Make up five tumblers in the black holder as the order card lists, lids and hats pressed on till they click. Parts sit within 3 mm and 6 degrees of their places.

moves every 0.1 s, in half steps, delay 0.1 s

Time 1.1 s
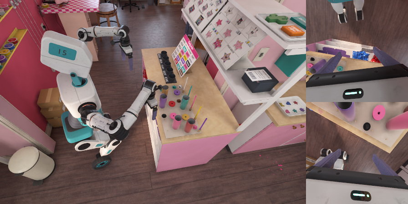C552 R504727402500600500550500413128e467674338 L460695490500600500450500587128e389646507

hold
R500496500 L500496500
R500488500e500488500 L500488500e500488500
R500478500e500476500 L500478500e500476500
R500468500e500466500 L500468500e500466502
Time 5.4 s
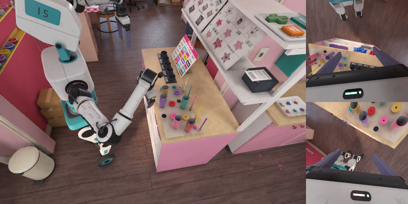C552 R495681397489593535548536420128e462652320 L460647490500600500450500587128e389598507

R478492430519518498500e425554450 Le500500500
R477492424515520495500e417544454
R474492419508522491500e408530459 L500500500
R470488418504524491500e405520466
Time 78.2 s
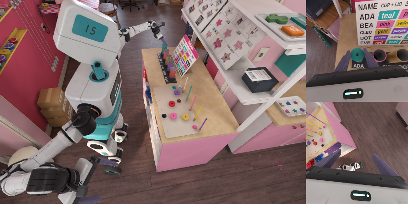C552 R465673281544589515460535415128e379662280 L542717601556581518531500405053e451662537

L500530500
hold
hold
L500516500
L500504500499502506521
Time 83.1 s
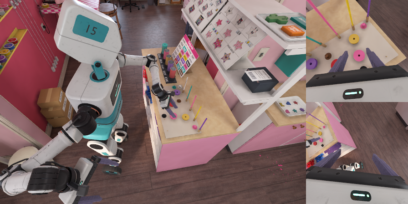C552 R465673281544589515460534415128e380663279 L554737408556582487476501403074e504686492

L500500500
hold
L500504500
L500518500
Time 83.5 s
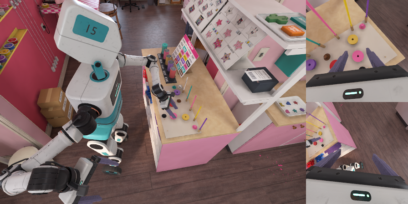C552 R465673281544589515460534415128e380663279 L554737407556582486476500403074e505686491

L500532500
L500538500e495512501
L500536500e495508504
L499526502
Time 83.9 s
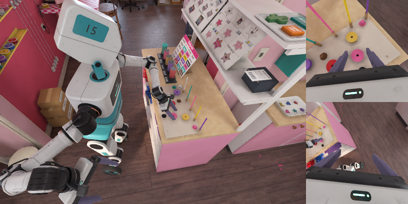C552 R465673281544589515460534415128e379662280 L554744407556582486475500403074e504689491

L500514500
L500506500
L500502500
hold
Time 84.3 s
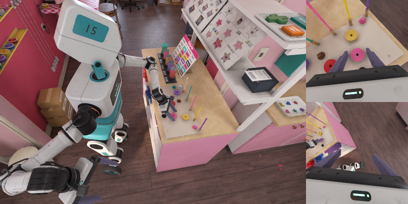C552 R465673281544589515460534415128e379662280 L554747407556582486476500403074e503690491

L500500500500500500460
L500500500500500500460
L500500500500500500460
L500500500500500500460
L500500500500500500490
L500500500500500500490
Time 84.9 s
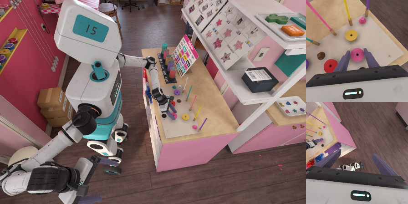C552 R465673281544589515460534415128e379662280 L554747408556582486476500403055e503690491

L500494504500500500490
L499482513
L496470535
L491462564
L487462585
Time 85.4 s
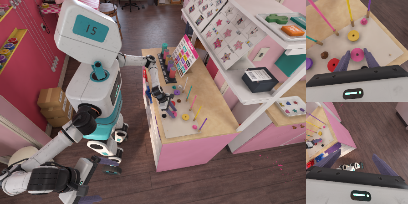C552 R465673281544589515460534415128e379662280 L554743411556582486475500403055e502688495

L486464596
L487468599
L487472601
L486474603e423454580
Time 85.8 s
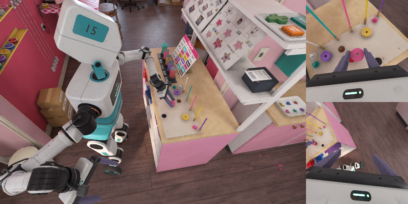C552 R465673281544589515460534415128e379663280 L551735432556582486475500403055e491681513

L485474602499498502500
L485474602
L484476604
L484480604
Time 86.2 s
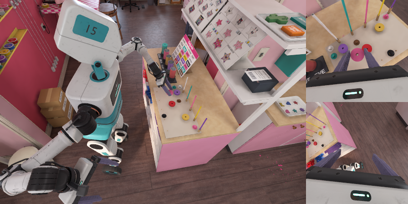C552 R465673281544589515460534415128e379663279 L547729455556582486476499403055e472672529

L484480604500498500500
L484480604
L485478605
L486478603
